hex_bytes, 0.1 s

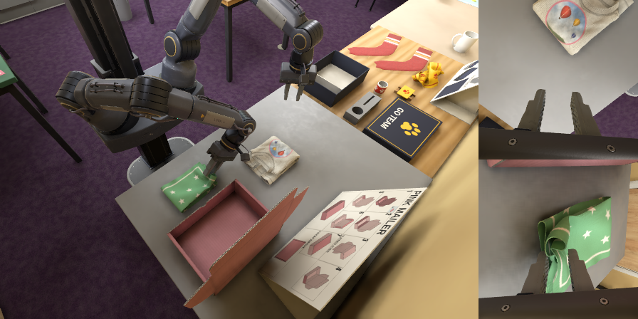R -95 801 471, -54 72 -44, -56 -70 -45, 24. L 198 621 679, 0 100 0, -99 0 12, 31. Base. Camera 832, 1 83 55, 100 -2 0

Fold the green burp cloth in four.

7FA7EA7CA800800800C7E800800800800800800B6B800800800
